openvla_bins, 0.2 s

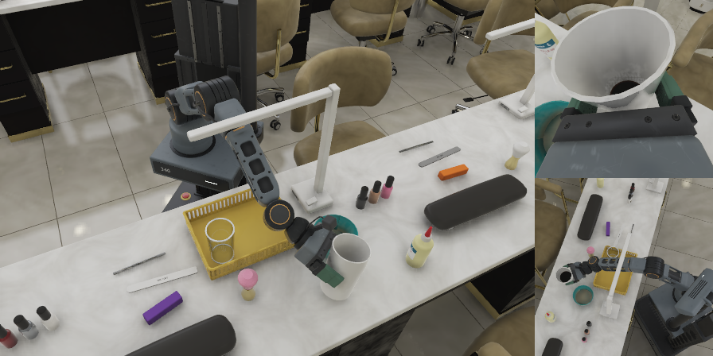R 173 205 988, 78 62 -6, -45 49 -75, 84. Camera 973, 2 -68 -73

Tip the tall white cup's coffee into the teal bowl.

120 120 135 108 111 131 201
